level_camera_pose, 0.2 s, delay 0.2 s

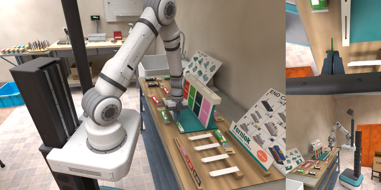R 189 575 694, 3 98 -20, 98 0 17, 2. Base. Camera 1491, 0 51 86, 100 1 0
R547644423503598480598500517002 B500500500

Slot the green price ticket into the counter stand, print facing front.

R547644448503598480598500517000
